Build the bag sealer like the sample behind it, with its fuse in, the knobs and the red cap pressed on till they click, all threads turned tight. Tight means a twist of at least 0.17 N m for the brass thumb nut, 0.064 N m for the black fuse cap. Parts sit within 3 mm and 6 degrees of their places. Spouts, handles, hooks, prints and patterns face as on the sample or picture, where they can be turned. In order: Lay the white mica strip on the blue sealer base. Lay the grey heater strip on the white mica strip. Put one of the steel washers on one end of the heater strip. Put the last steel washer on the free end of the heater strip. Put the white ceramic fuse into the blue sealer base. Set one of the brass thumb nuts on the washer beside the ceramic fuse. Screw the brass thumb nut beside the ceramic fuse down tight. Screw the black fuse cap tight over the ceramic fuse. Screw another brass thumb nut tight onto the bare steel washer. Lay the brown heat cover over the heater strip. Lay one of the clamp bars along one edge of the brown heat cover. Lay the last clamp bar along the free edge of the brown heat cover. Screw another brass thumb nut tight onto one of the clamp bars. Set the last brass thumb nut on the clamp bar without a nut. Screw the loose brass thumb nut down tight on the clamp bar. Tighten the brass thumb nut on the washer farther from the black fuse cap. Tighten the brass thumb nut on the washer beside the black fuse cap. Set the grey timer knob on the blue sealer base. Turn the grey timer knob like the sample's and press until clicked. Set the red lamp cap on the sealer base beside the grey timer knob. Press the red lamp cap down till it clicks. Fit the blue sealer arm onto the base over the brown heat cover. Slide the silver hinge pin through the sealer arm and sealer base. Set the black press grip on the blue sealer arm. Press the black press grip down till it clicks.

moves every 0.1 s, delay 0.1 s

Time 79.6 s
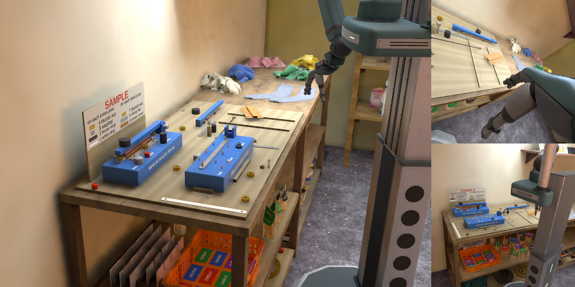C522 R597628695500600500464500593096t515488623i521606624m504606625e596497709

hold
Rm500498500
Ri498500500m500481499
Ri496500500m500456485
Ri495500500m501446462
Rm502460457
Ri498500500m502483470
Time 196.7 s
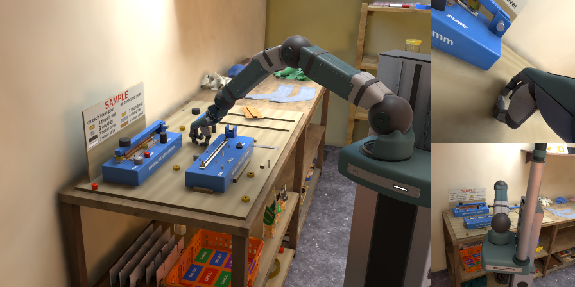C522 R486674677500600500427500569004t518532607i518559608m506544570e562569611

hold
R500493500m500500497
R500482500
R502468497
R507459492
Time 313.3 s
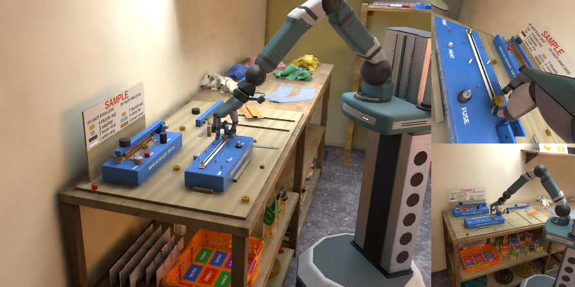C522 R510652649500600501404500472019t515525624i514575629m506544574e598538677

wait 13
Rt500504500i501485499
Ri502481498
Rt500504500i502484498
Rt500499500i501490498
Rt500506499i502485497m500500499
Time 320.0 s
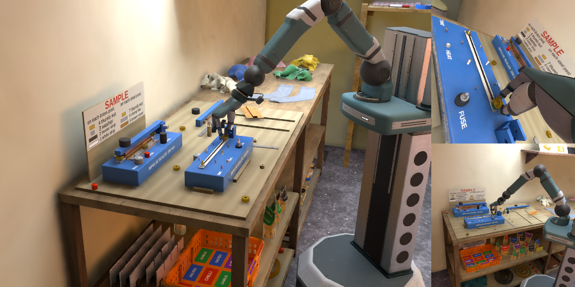C522 R508652648499600500404499472002t501533624i517556627m506544569e597538677

Rt514509498i502490497
R504500497t512508498i496485495
Rt512508497i495483494
Rt513509496i495482494
Rt514510496
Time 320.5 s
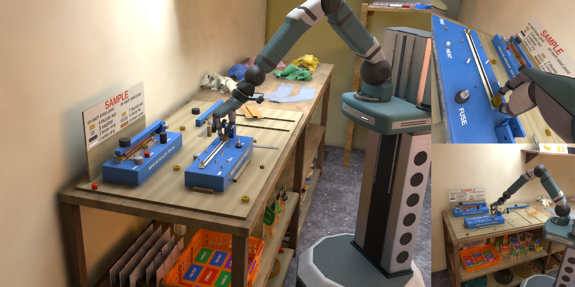C522 R509652649499600500404499473002t505535624i523559628m506544569e597538678

Rt514511496i497482494
hold
Rt511512497i500483495
Rt511505499i500490497
R503499501t511495501i499497499
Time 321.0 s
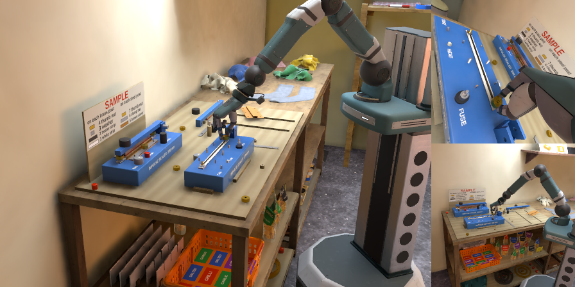C522 R509652648499600500404499472003t505533623i517558627m506544569e597538677

R503499502t512490502i500490497
Rt511492502i503478493
Rt506497500i503477492
Rt501500500
hold
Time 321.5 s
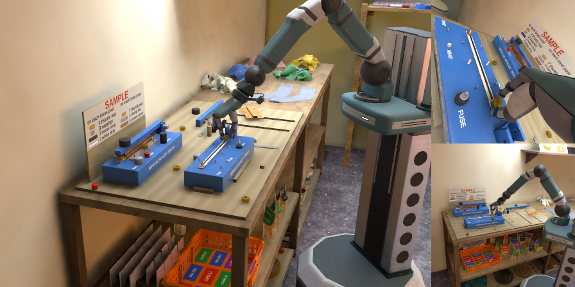C522 R509652648499600500404499472013t515521625i524554627m506544569e598538677

Rt500501500i500502501
Rt500503500i495509502m500499503
Rt500505500i490514500m500499505
Rt500505500i490510499
Rt500508500i495490498
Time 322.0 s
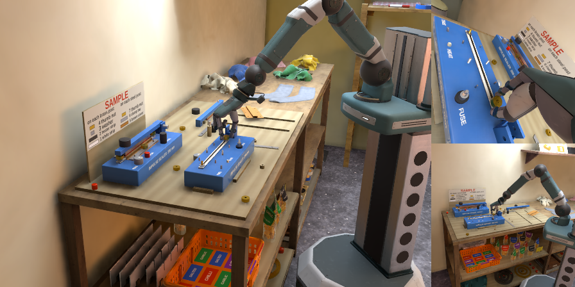C522 R510652649500600500404500472015t515523625i522562628m506543572e598538677

Rt500508500i498494499
Rt500503500i500494498
Rt502524492i504473488m500500499
Rt505542480i509456473m500500497
Rt508552468i512448460
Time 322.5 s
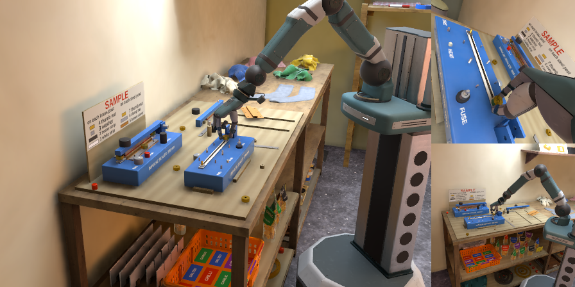C522 R510652649500600500404500472009t515528625i517561627m506543574e598538677

Ri510449460m500500497
Rt508547473i510452466m500500497
Rt509549469i512448461m500500497
Rm500500497
Rm500500497
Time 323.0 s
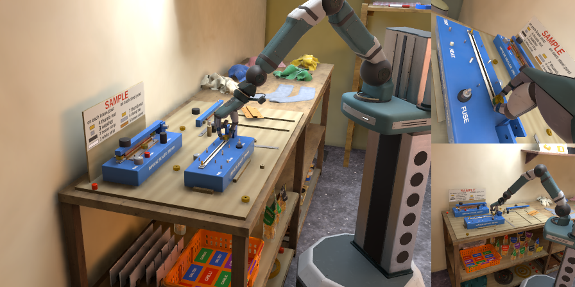C522 R510652649500600500404500472006t513531624i516562626m506544569e598538677

R498499500i512447462m500500497
hold
R498498500t510547470m500500497
hold
R499498500
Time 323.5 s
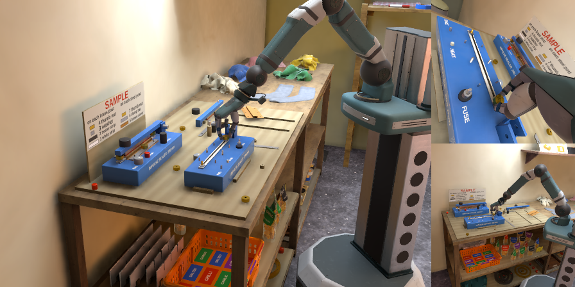C522 R511652649500600500404500472006t513532623i516563626m506544564e598538677

Rm500501499
hold
hold
R499498500
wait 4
R499498500
hold
hold
hold
R499498501
hold
hold
hold
R499498501499502500500
hold
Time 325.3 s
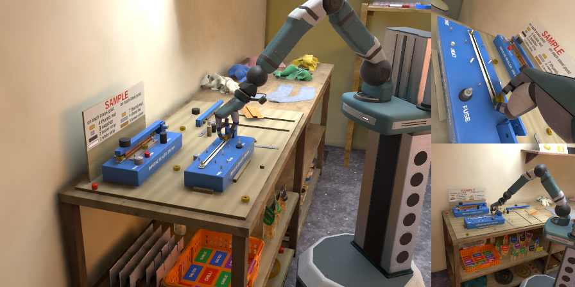C522 R511652649500600500404500472006t512534623i516564626m506545563e598537677

R499498502499501500500
hold
R499498501
hold
R499498496t508543473
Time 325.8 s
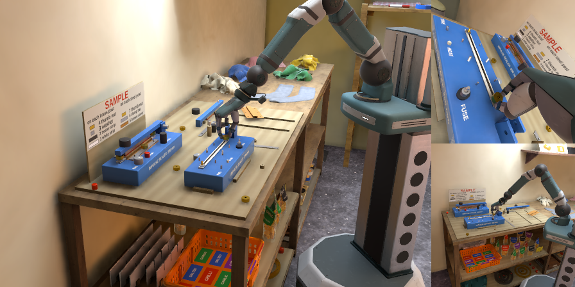C522 R511652650499600499403499474003t514536622i515563626m506545563e598537678

Rt505532484i509458478
Rt501510497i502486497
Rt500499500i500502500
R501499496t500499499i499505499
Rt501497499i500506499m500500501
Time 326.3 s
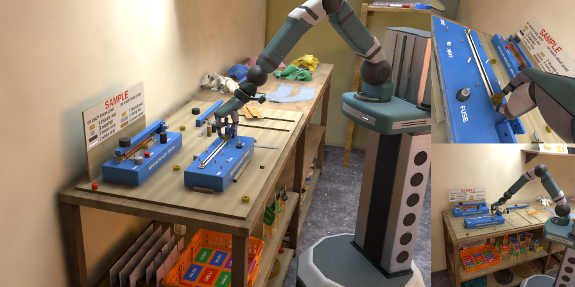C522 R511652649499600499403499474008t513532623i515564626m506545562e598537678

Rt502488500i500512499m500500502
R500500500t503486501i501510500m500499507
Rt502490501i500504500m500500506
R500500501t500497501i500499500m500500506
Rt500501501m500500505
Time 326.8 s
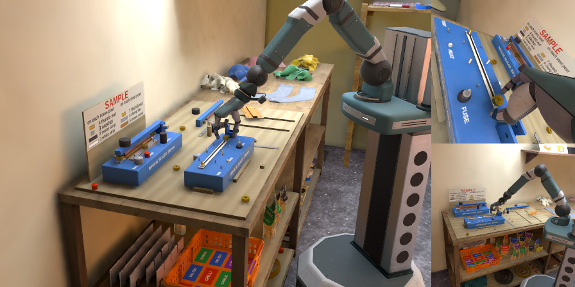C522 R511652649499600499403499474027t515518624i515575625m506544569e598537678

Rm500499504
hold
Rm500500501
Rm500500501
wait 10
R500500499
R501500498501498500500
R501500498502497500500
